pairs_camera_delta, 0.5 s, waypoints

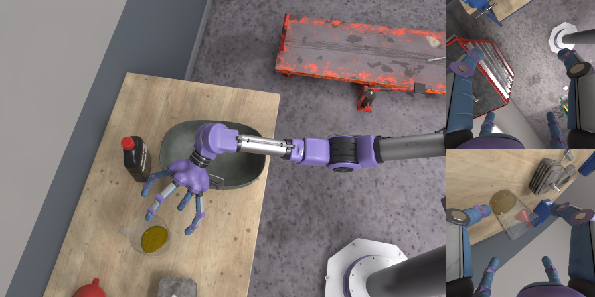R -171 189 1154, -53 82 22, -38 0 -93, 161, tips 0 -91 179, 91 0 178, 0 90 179, -91 0 179. L 366 807 469, 5 42 91, -10 -90 42, 195, tips 0 110 179, 110 0 179, 0 -110 179, -110 0 179. Camera 2187, -5 -42 -91

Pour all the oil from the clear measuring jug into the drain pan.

R: position x=-29 y=+54 z=+34 rotation rx=-0.1 ry=+0.3 rz=+0.5 grip=+1 thumb thumb_x=+0 thumb_y=+0 thumb_z=+0 index index_x=+0 index_y=+0 index_z=+0 middle middle_x=+0 middle_y=+0 middle_z=+0 ring ring_x=+1 ring_y=+0 ring_z=+0 | L: position x=+0 y=+0 z=+0
